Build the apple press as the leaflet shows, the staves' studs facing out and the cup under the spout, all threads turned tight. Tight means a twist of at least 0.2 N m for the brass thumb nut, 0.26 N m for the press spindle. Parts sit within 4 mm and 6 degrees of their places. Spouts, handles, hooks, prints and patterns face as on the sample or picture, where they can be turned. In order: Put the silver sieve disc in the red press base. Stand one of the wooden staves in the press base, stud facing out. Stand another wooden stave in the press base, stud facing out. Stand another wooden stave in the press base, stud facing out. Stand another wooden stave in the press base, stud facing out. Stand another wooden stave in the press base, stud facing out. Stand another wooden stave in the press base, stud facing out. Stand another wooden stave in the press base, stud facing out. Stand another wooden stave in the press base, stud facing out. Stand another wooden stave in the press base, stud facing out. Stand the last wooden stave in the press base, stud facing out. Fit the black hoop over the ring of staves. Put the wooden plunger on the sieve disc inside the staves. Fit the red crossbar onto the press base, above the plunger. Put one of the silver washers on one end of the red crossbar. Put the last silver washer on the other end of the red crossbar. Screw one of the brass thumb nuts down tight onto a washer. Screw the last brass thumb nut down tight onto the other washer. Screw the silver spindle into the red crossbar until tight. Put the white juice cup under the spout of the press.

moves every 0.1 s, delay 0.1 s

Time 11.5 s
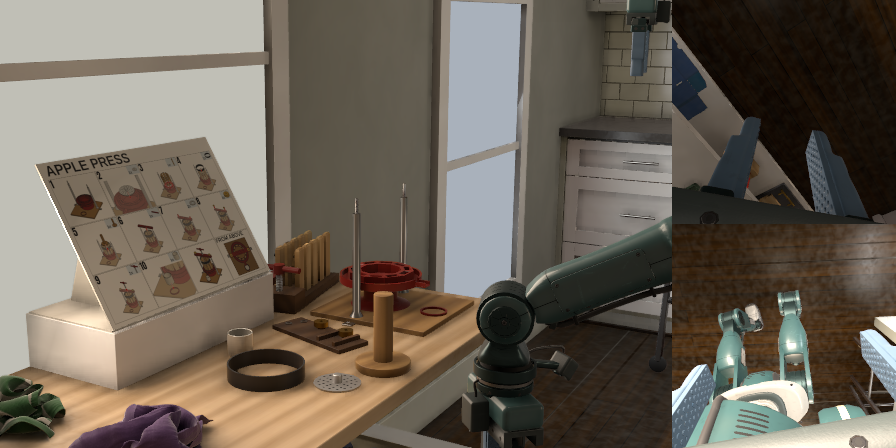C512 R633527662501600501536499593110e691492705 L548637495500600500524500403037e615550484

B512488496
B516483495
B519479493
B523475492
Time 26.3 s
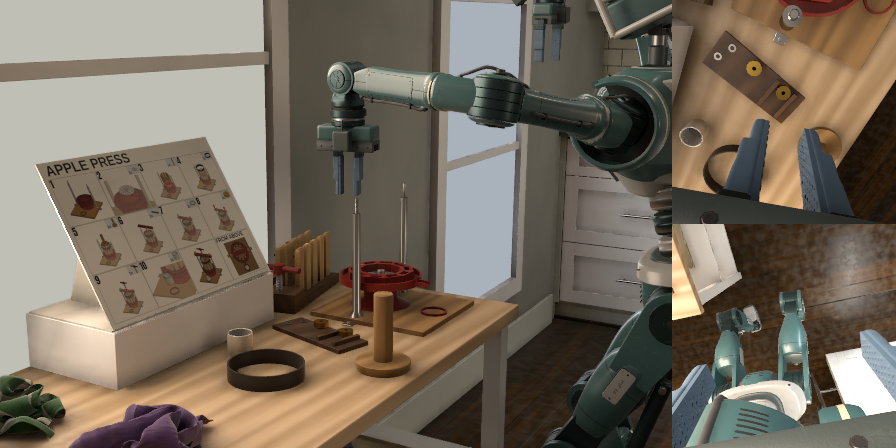C512 R625527805501600500551499586110e688493835 L507584687500600501594500467024e568536643

B507468500
B506472499
B505476500
B505480500
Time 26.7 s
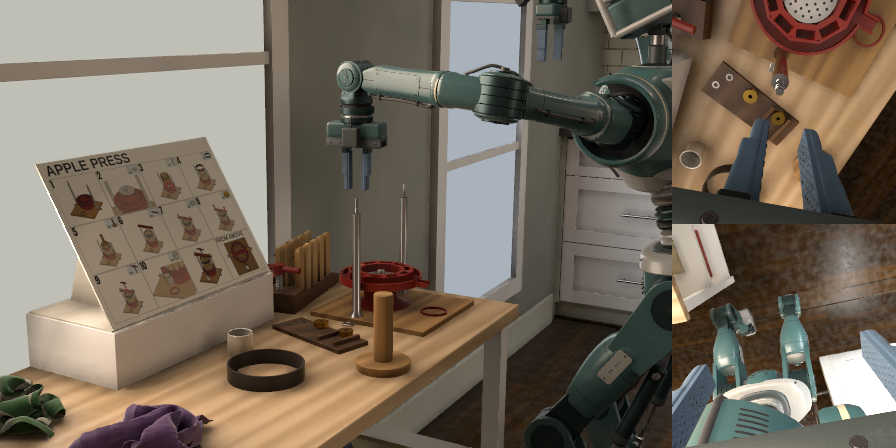C512 R629527818501600500551499586110e693493848 L511584700500600501594500466024e573536656

B504485500
B502490500
B501496500
B506496500
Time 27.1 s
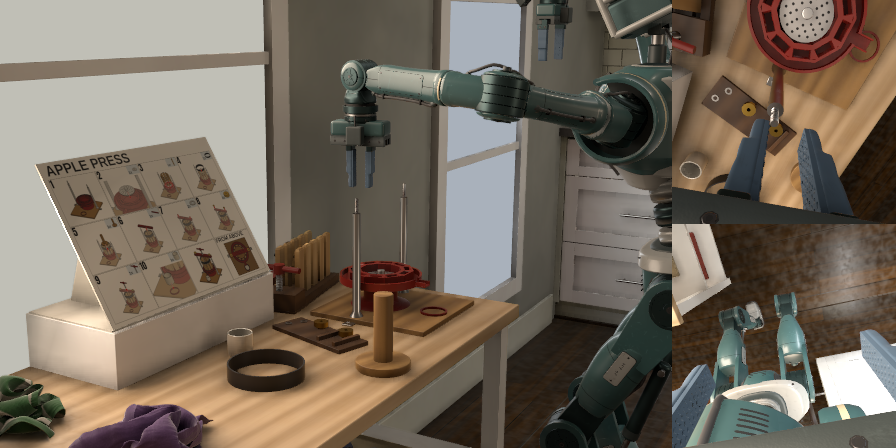C512 R631527823501600500551500586110e695493855 L513583705500600501594500466024e575536663

B516492499
B530485499
L499500504499500500500 B542478499
B550473499
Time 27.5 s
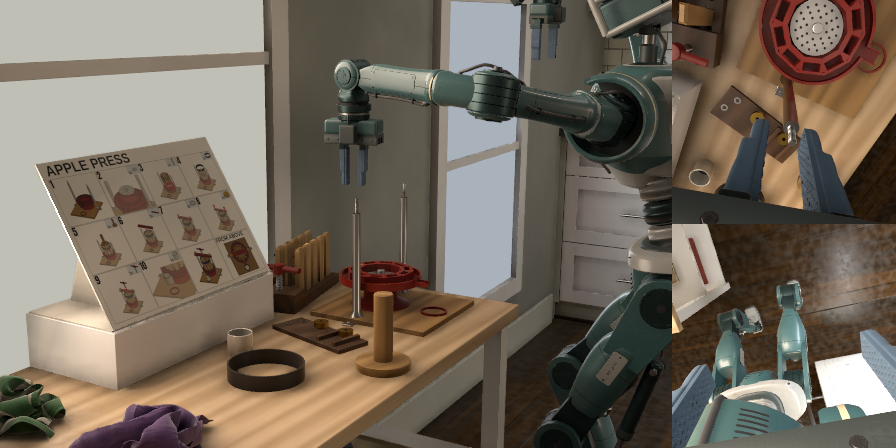C512 R627526830500600501551499586110e692493861 L508583713500600501594501466024e571536669

B555471498
L500500500 B556471498
B553472499
B547475499
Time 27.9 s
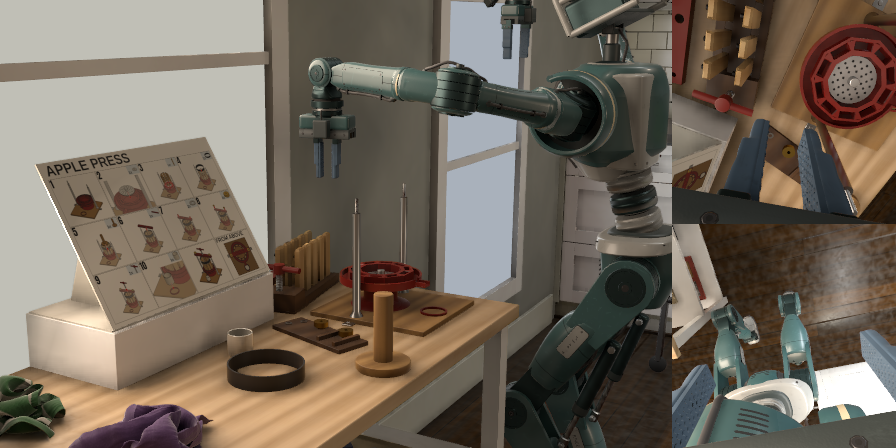C512 R611527856501600500552499586110e676493887 L492584739500600500594500466024e554536696

B539479499
B528485499
B516491500
hold
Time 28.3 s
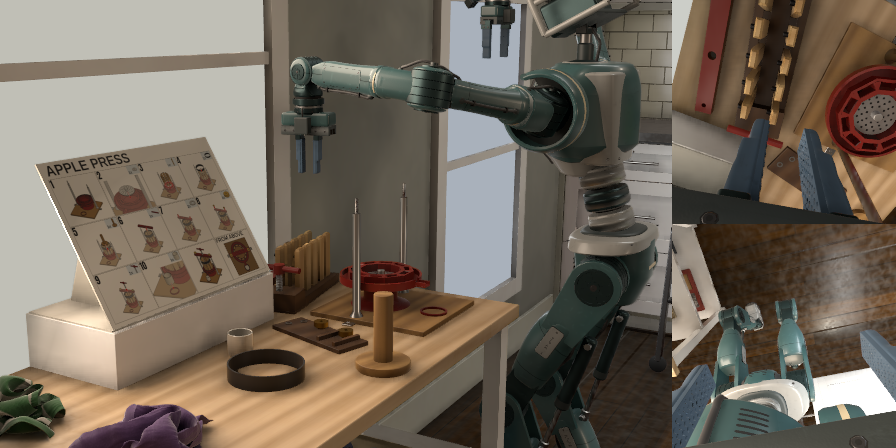C512 R604527869501600500552500585110e668493900 L485584752500600500594500466024e546536709

hold
hold
hold
hold
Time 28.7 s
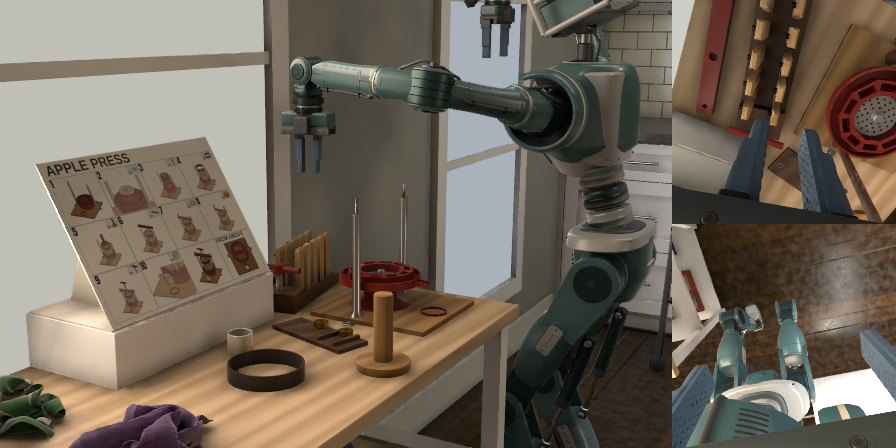C512 R604527868501600500552499586110e669493900 L485584751500600500594500466024e547536708

hold
hold
L500513499
L499527499
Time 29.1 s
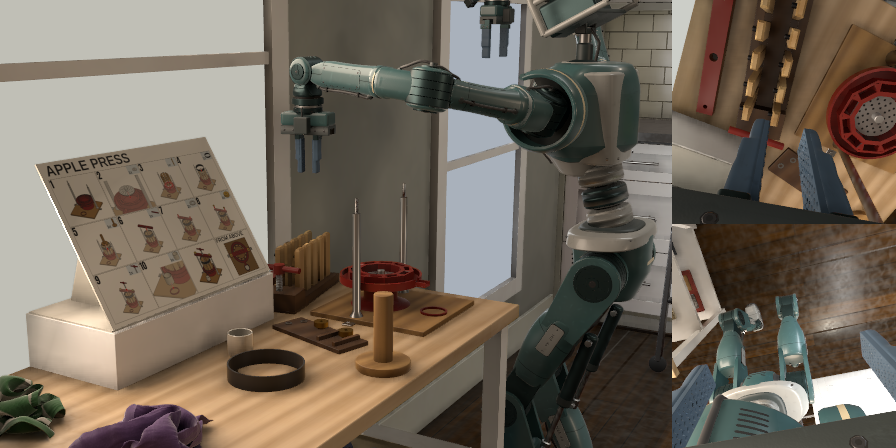C512 R604527868501600500552499585110e669493900 L485584751500600500594501466024e547536708

L499542498
L498549497
L499553497
L499551497
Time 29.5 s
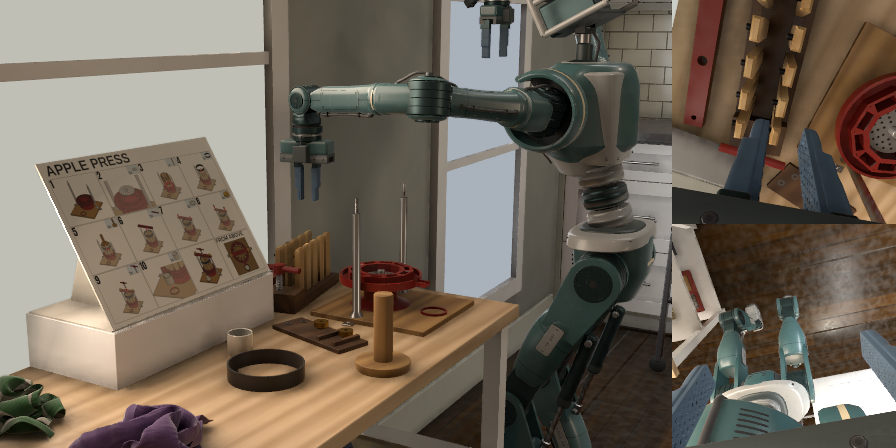C512 R604527868501600500552499585110e668493900 L484604750500600500594500466024e546542708

L499541498
L499529499
L500515500
hold
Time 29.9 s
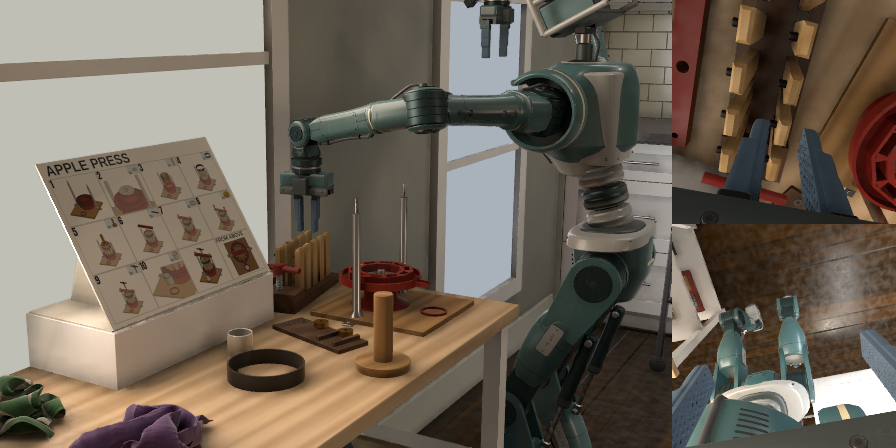C512 R604527868501600500552499585110e668493900 L484618749500600500594500466024e545546709

hold
hold
hold
L498507495
L497515490e498501502
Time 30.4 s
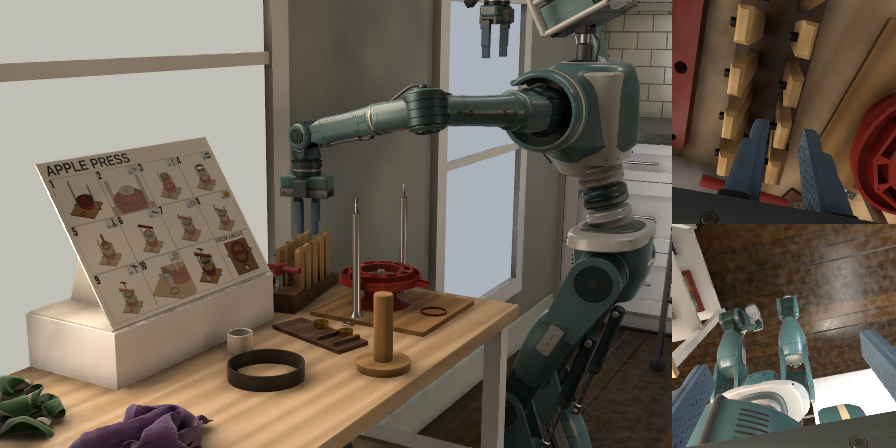C512 R604527868501600500552499585110e668493900 L484618749500600500594500466024e545546708

L497520491
L499518496
L500511499
hold
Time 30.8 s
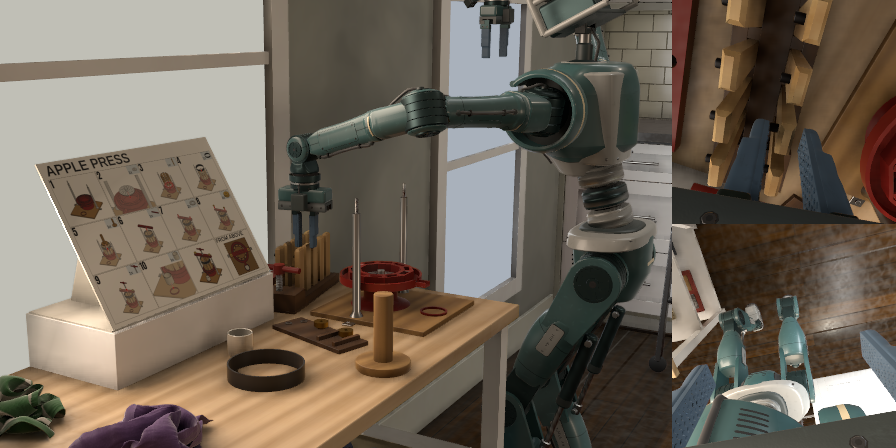C512 R604527868501600500552499585110e668493900 L483625746500600500594500466024e544548709

hold
L500500500500499500485
hold
hold
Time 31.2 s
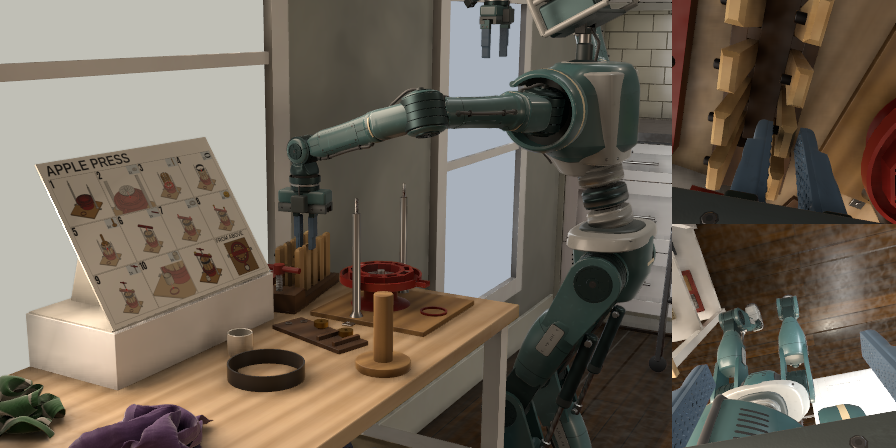C512 R604527868501600500552499585110e668493900 L483625746500600500594500466011e544548709

hold
hold
L500500500500500500497
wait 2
L501487500
L502474499500499500500
L505472497500492500500
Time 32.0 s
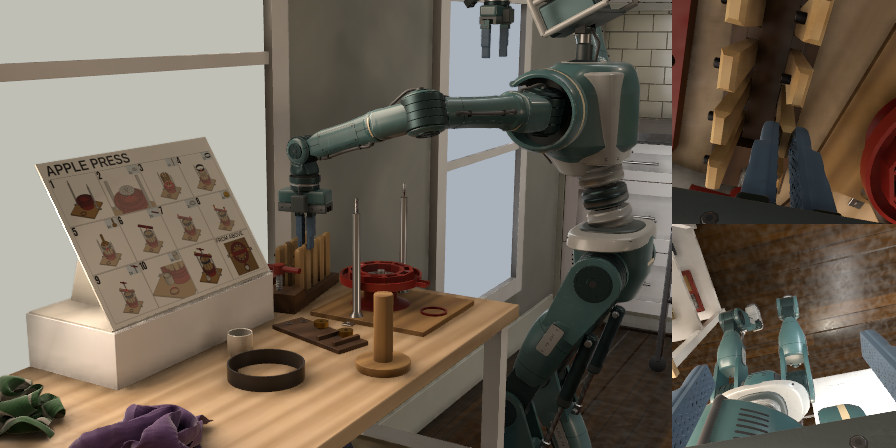C512 R604527868501600500552499585110e668493900 L483624746500600500594500466010e545547709

L509479495500484500500
L513484493499475500500
L517485491499469499500
L519485490500466500500
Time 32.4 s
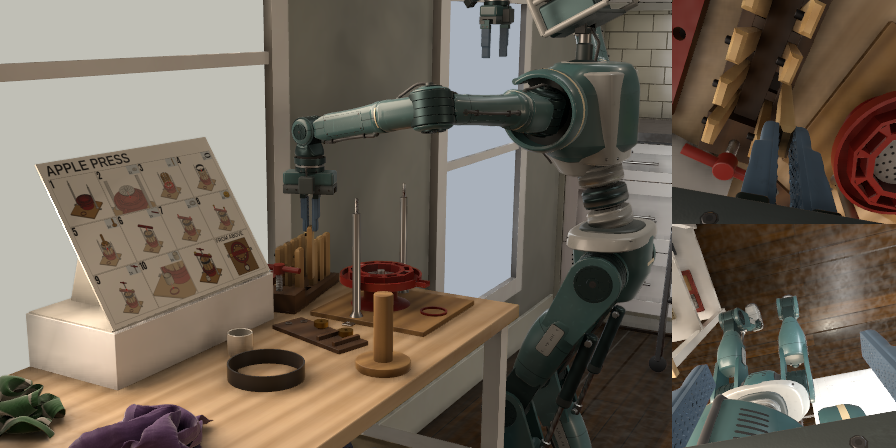C512 R604527868501600500552499585110e668493900 L488613744499600500600500493010e550545702

L520485489500464500500
L521485489500463500500
L521485489500463500500
L521486489500463499500
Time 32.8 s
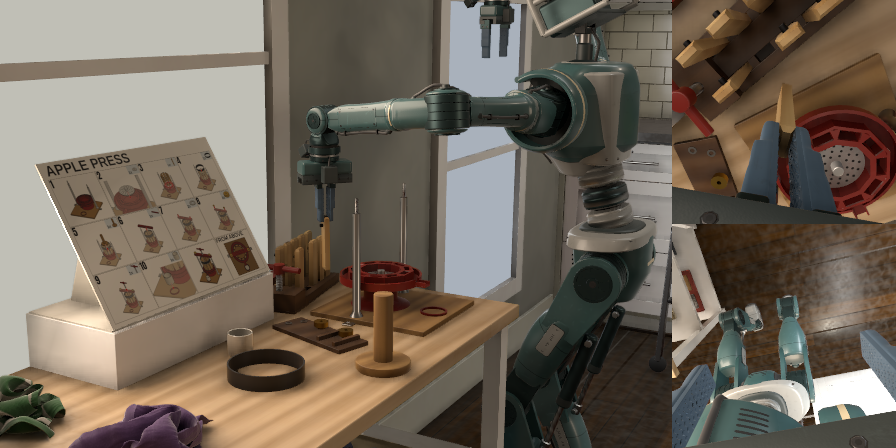C512 R604527868501600500552499585110e668493900 L496607740499600500590501543010e557546694

L522488488500463499500
L522491488500463500500
L523494488500463500500
L524495487500462500500
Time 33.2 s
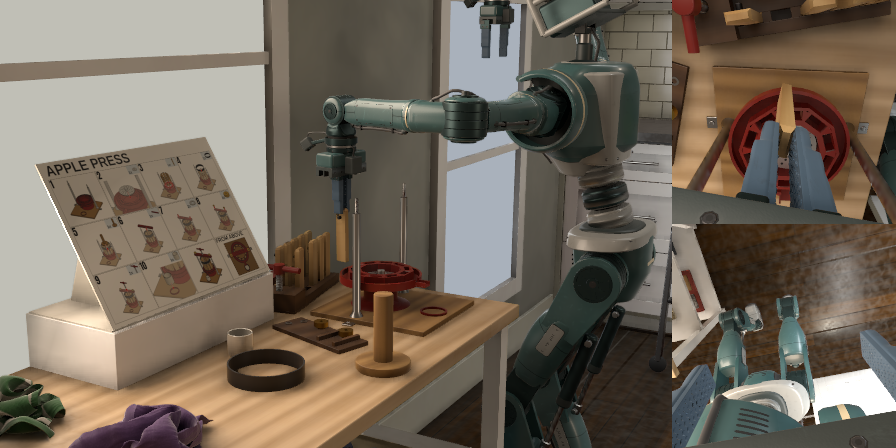C512 R604527868501600500552499585110e668493900 L505602735500600500556500583010e565550687

L525496487499462499500
L524496488500463499500
L524496487500463499500e522514489
L525496487500463500500e524517488
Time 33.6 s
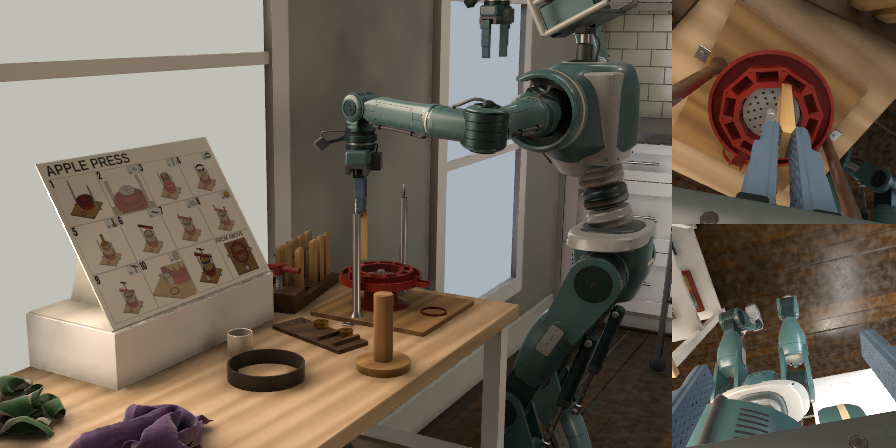C512 R604527868501600500552499585110e668493900 L516601730500600501505499600010e574554681

L524496488500463500500e523517490
L524496487499463500500
L524496487500463500500
L523496488500465500500
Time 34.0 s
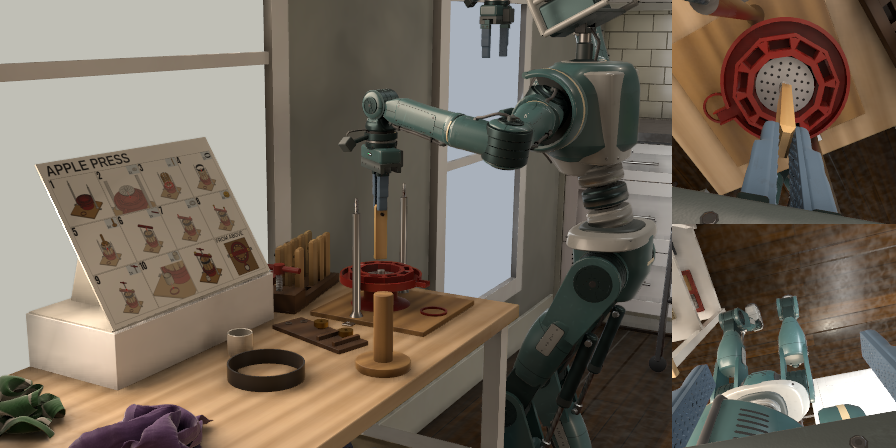C512 R604527868501600500552499586110e669493900 L526599725499600500454499589010e584561677

L522496489500467499500e521500493
L518497491500472499500e519491493
L515499492500477499500e517488494
L509503495500485500500
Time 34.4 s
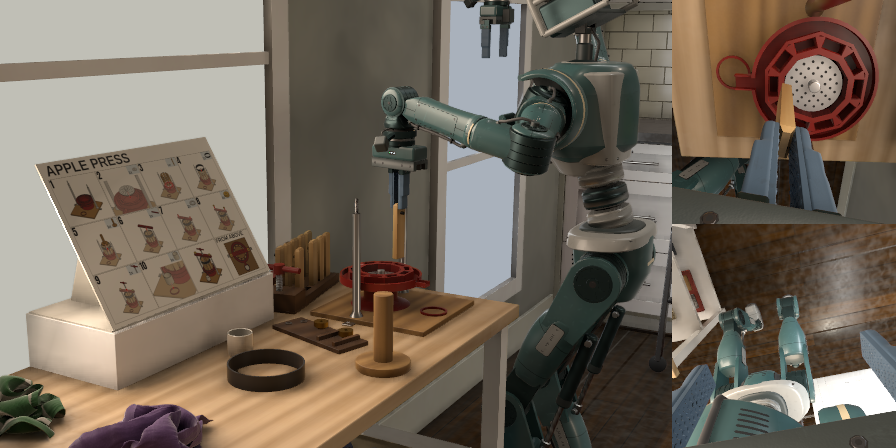C512 R604527868501600500552499585110e668493900 L534598720500600501420499560010e593559675

L506507497500492500500
L503506499500496500500
L501503500
hold
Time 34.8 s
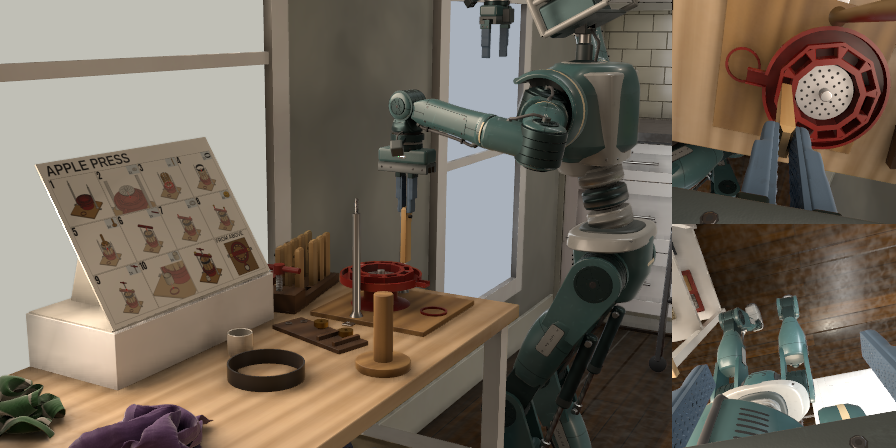C512 R604527868501600500552499585110e668493900 L537600719499600501414499551010e595559674

hold
L498507500500501499500
L497513500
L498511500
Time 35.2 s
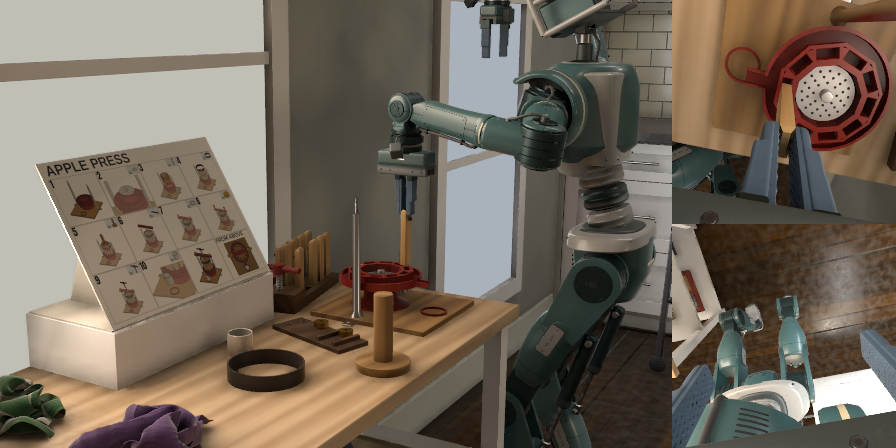C512 R604527868501600500552499585110e668493900 L536602719500600501414500551010e595558674

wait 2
L500500501
hold
L500502501
L500504500
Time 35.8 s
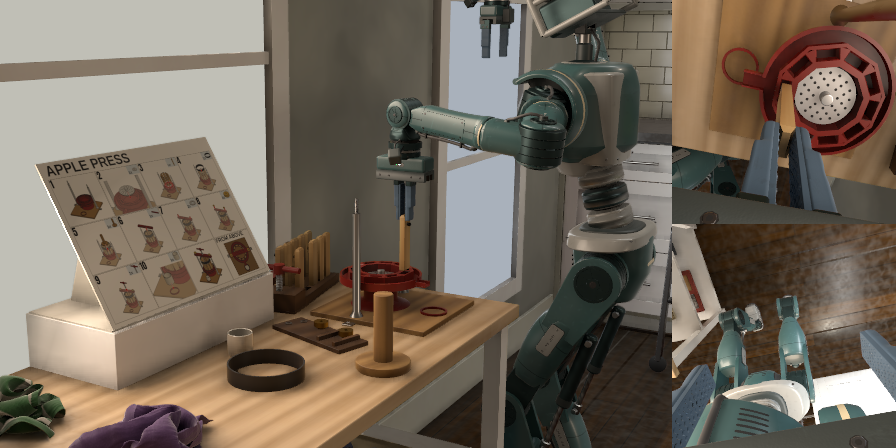C512 R604527868501600500552499585110e668493900 L536604720500600501414500551010e595558674

L500506500
L500506500
L500506500
L500506500
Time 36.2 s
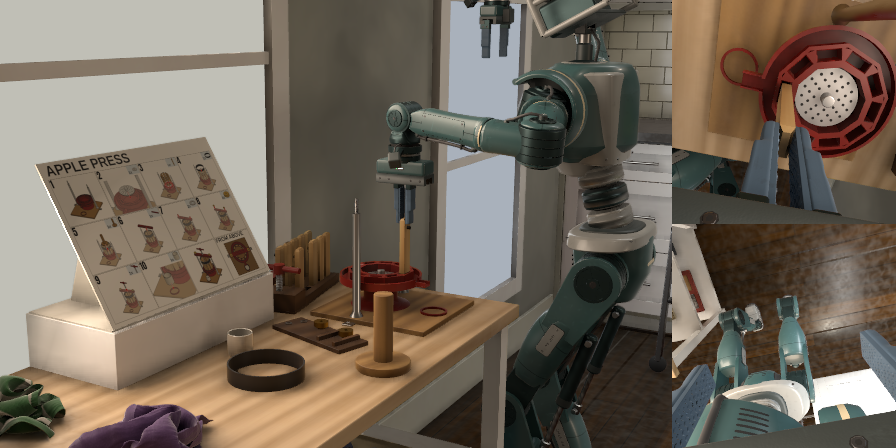C512 R604527868501600500552499585110e668493900 L536606720500600500414500551010e595558674

L500506500
L500506500
L500506500
L500506500
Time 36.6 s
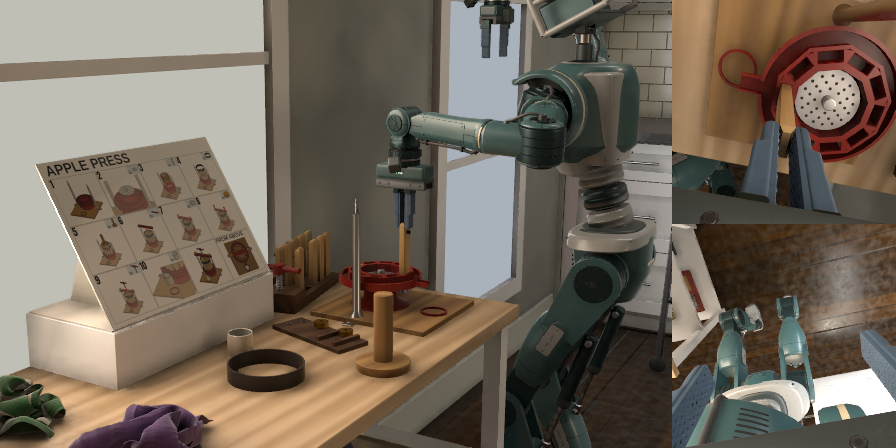C512 R604527868501600500552499585110e668493900 L536608720500600500414500551010e595558674

L500505500
L500506500
L500505500
L500500500
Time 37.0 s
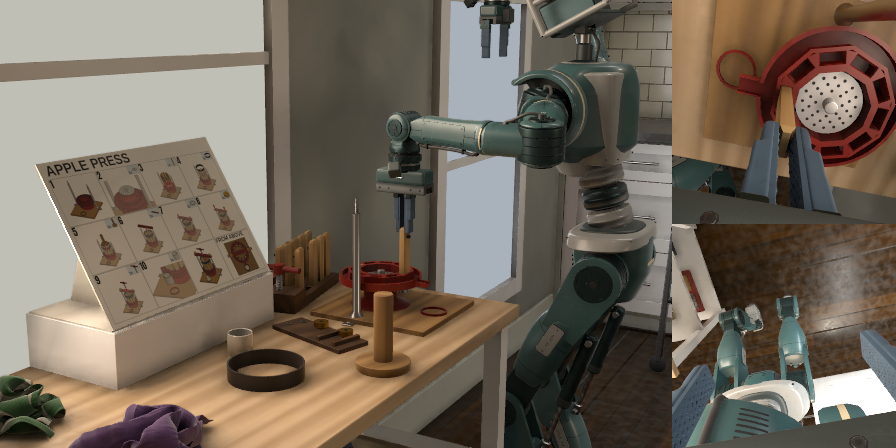C512 R604527868501600500552499585110e668493900 L536610720500600500414500551010e595557674

hold
hold
hold
hold
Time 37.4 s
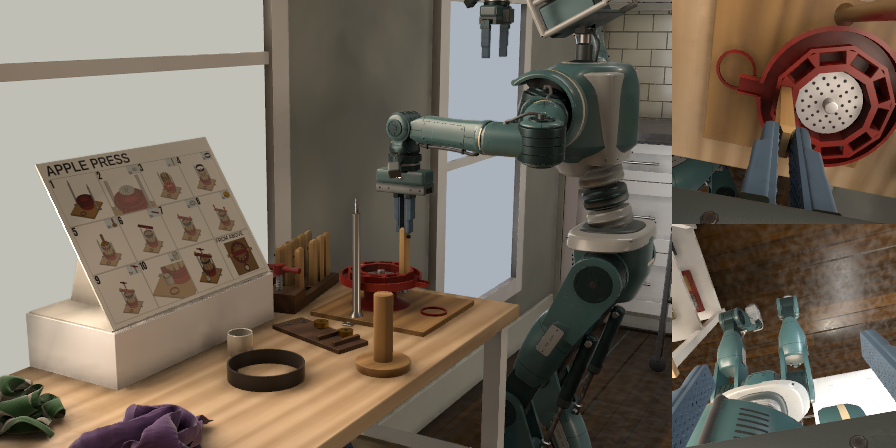C512 R604527868501600500552499585110e668493900 L536610720500600500414500551010e595557674

hold
L500500500500500500511
hold
hold
hold
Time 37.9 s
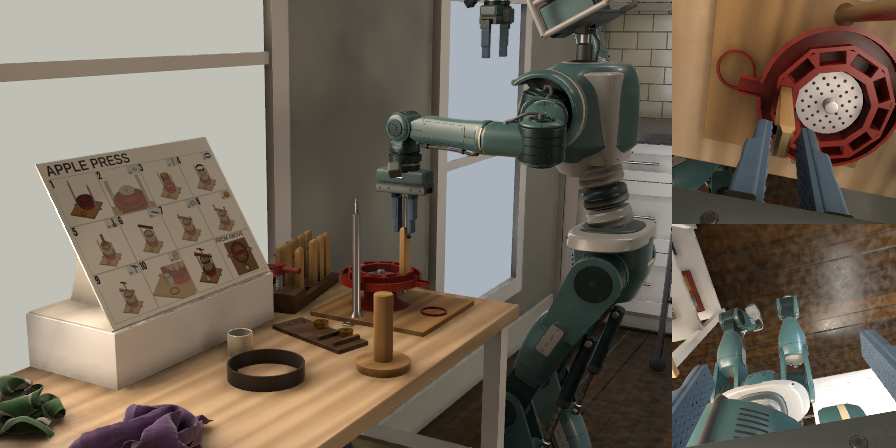C512 R604527868501600500552499585110e668493900 L536610720500600500414500551021e595557674

L500498500
L499488500
L494478502500499500500
L478482506500498500500
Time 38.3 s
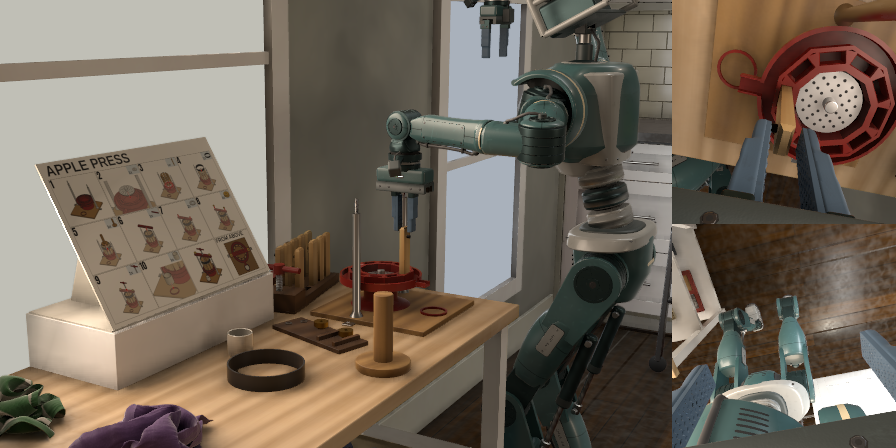C512 R604527868501600500552499585110e668493900 L536607720500600500414500551021e594557674

L460493511500496500500
L449504514500495499500
L448509515500495500503
L448511514500495501500
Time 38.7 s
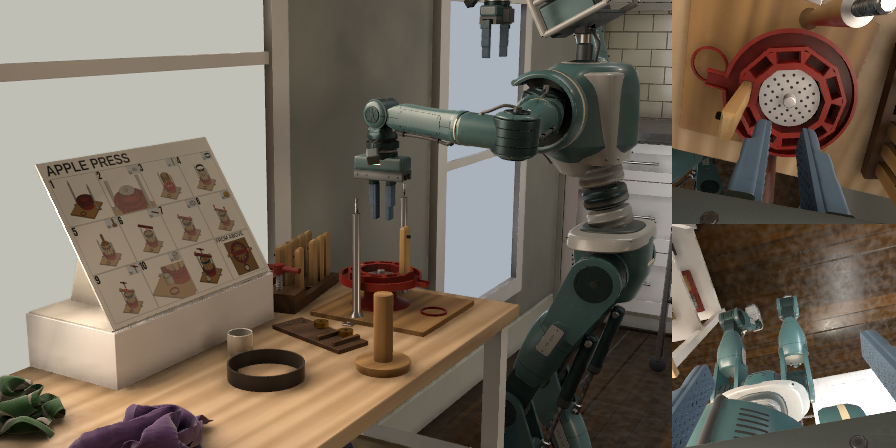C512 R604527868501600500552499585110e668493900 L519605724501600501411501546021e576553680

L447512514500495501500
L447513514499495500500
L448513515499495500500
L449512514500495501500e463494537
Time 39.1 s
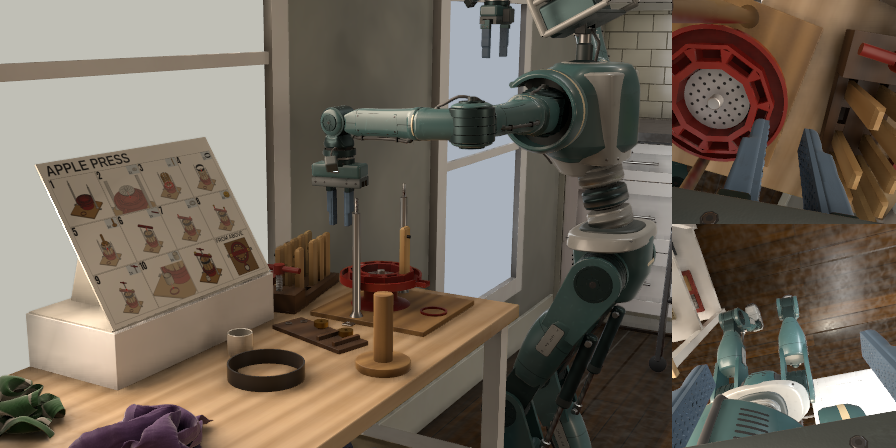C512 R604527868501600500552499585110e668493900 L497609730501600500408501540024e558550692

L452512513500496501500e466495538
L464513509500497501500e475498531
L479516505500498501500
L491511501
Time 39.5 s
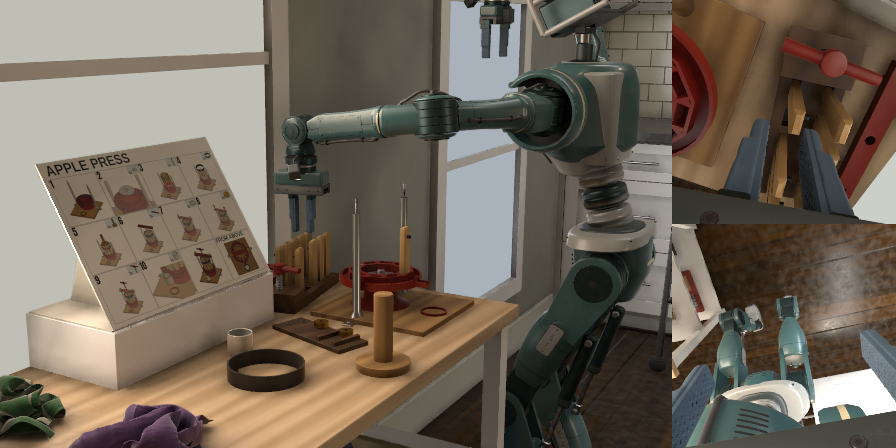C512 R604527868501600500552499585110e668493900 L480615734501600500406501535024e547549705

hold
hold
hold
hold
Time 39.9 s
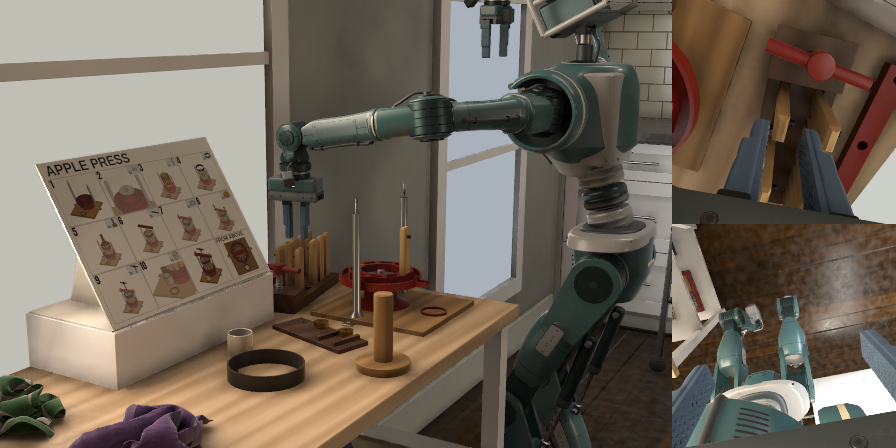C512 R604527868501600500552499585110e668493900 L479617734500600500406500534024e547550705

hold
L502509503
L503517506
L503521505499500500500
L501519502
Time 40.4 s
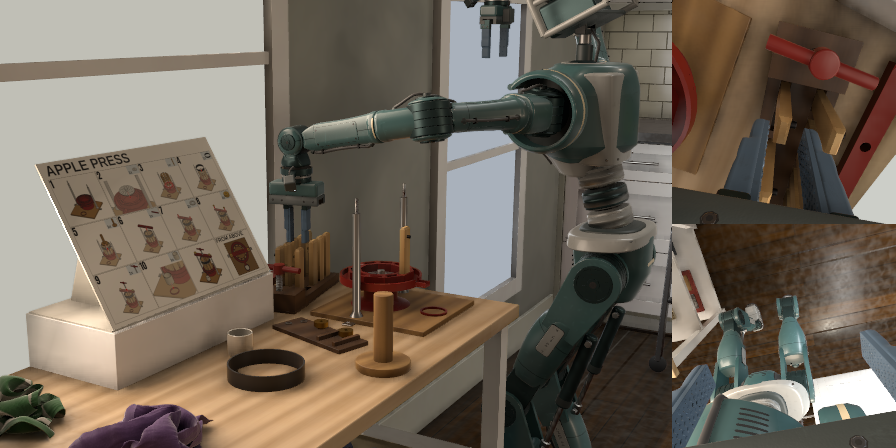C512 R604527868501600500552499585110e668493900 L480621736500600500406500534024e547551706

L500512501
hold
L500500500
L501500500500499501485
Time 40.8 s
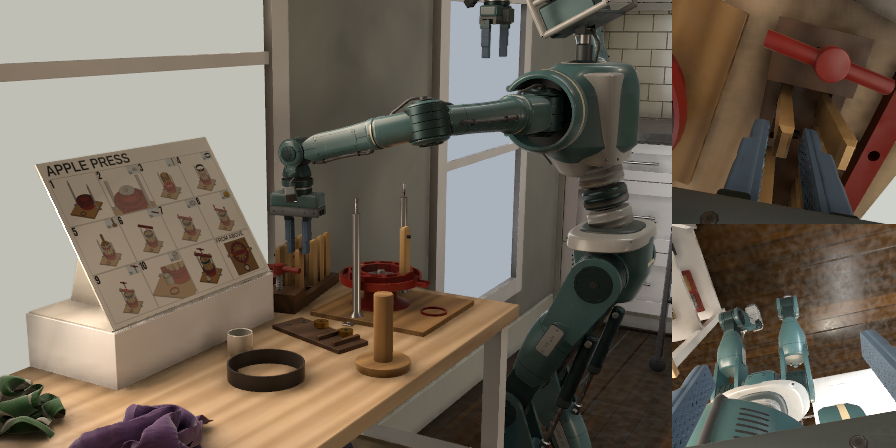C512 R604527868501600500552499585110e668493900 L480625736500600499406500534024e546552707

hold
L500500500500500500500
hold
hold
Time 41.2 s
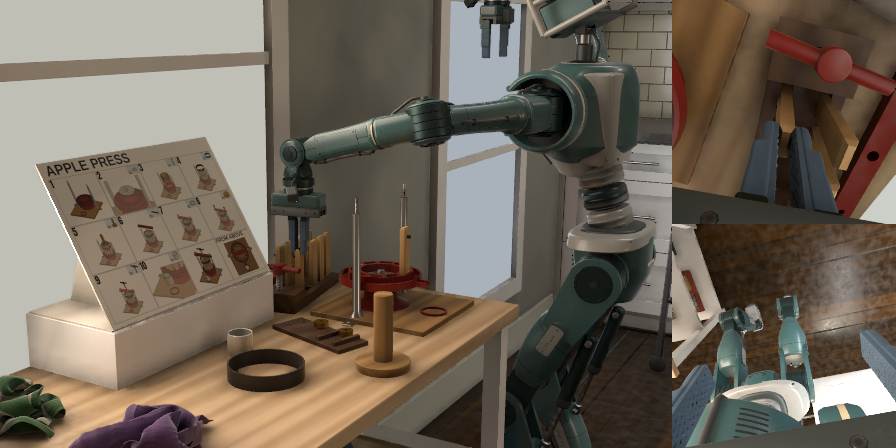C512 R604527868501600500552499585110e668493900 L480625736499600499406500534010e546552706

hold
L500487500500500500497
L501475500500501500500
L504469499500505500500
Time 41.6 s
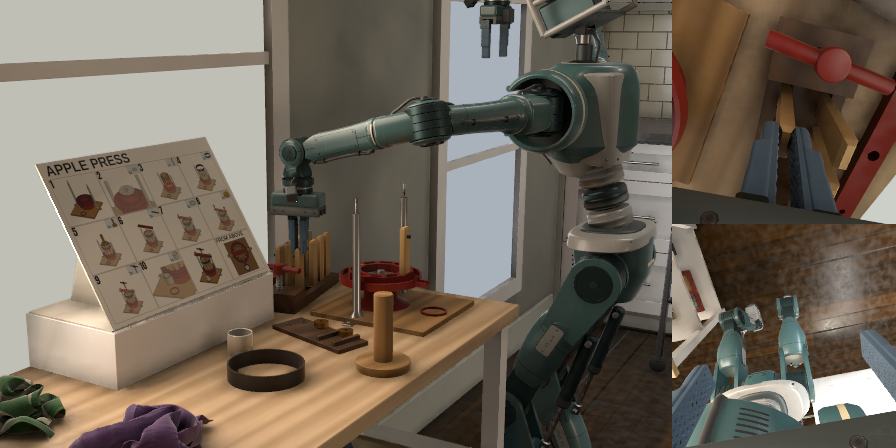C512 R604527868501600500552499585110e668493900 L480622736499600499406500534010e547551705

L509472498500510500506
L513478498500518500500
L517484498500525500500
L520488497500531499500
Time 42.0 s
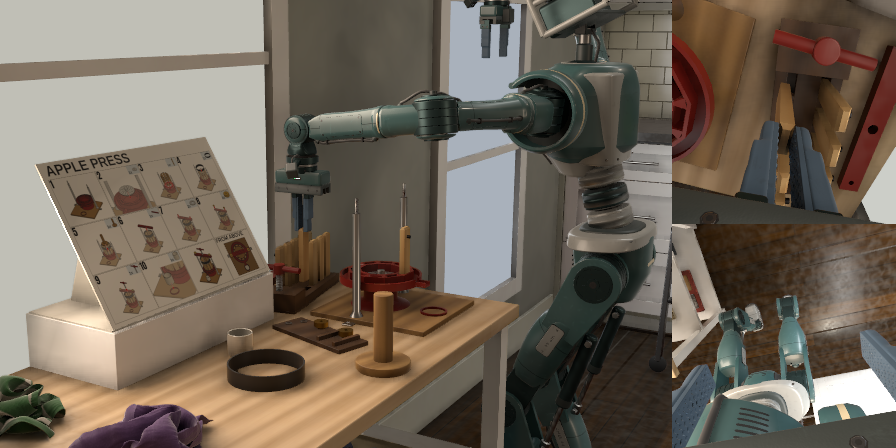C512 R604527868501600500552499585110e668493900 L484612735499600499414500551010e551549700

L523489497500534499500
L525489497500535500500
L525489497500535500500
L524489496500535499500
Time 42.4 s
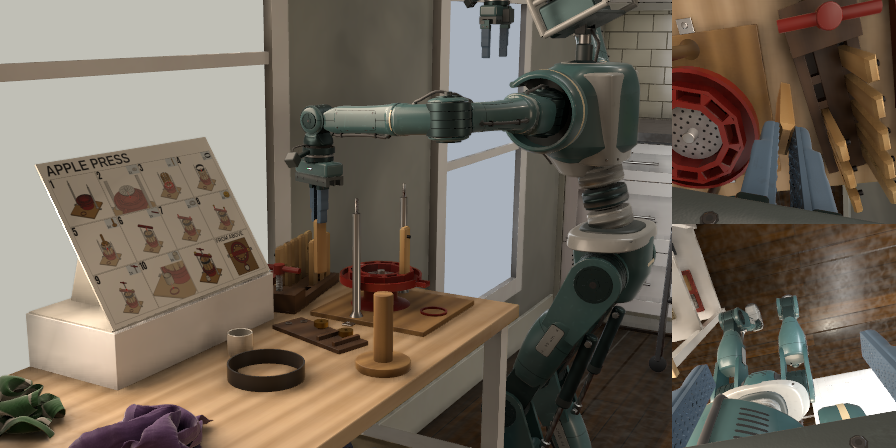C512 R604527868501600500552499585110e668493900 L494607734499600499448500586010e558549693

L525490496500535499500
L526492497500535499500
L527494497500535500500
L526496496500534500500
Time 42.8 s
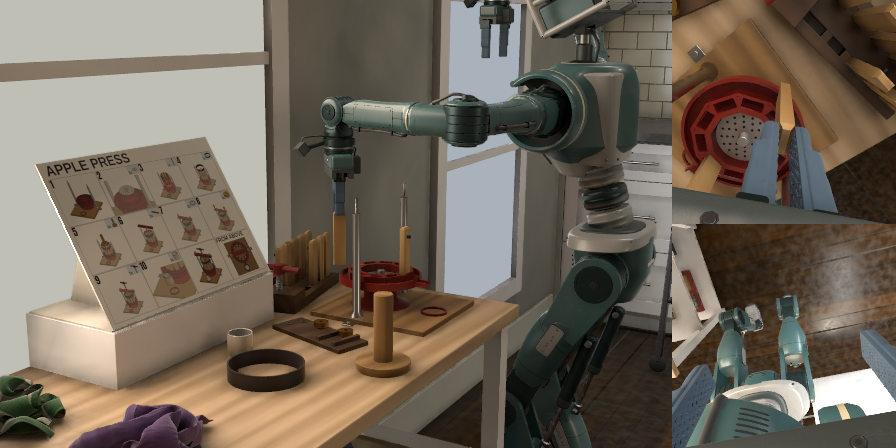C512 R604527868501600500552499585110e668493900 L504603733499600499497501600010e565550687

L527497496500534499500
L527498497500535499500
L527498497500536499500
Re500500501 L527498496500535500500e520507489
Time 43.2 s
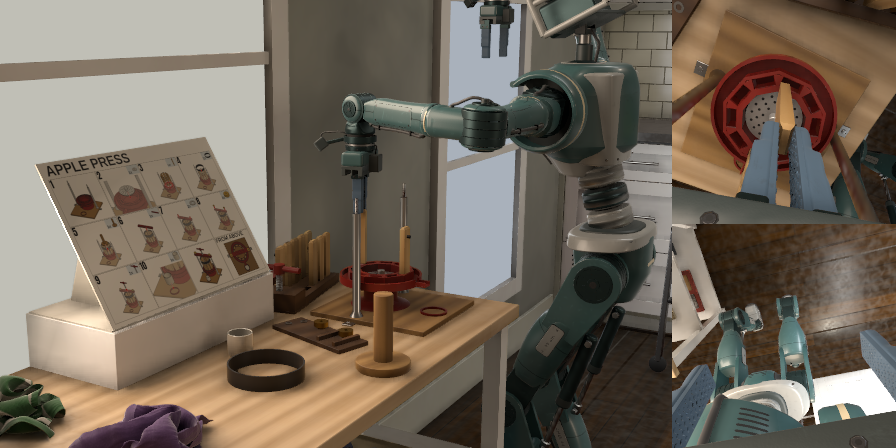C512 R604527868501600500552499585110e668493900 L515602732499600499545501589010e573552682

L527498496500535500500e520509490
L527497497501535500500
L527498496500535499500
L525498497500533499500
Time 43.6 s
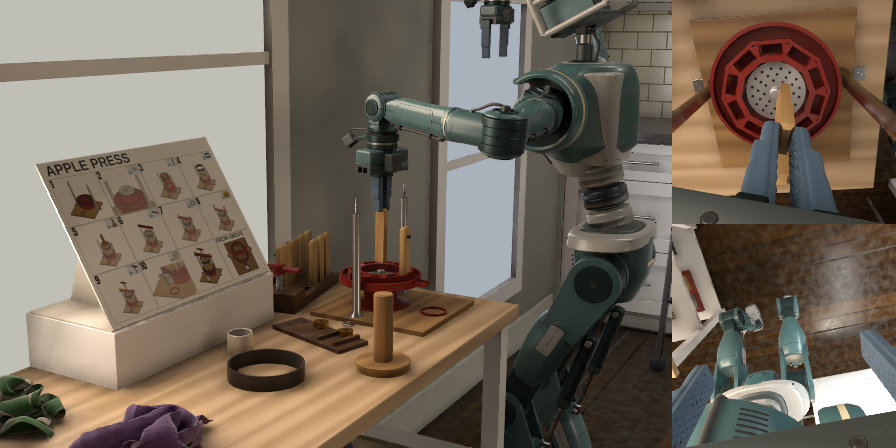C512 R604527868501600500552499585110e668493900 L527601731498600500583501556010e582555678

L523498497500530500500
L519498497500525500500
L515500498500520500500
L510504499500513499500e509505497
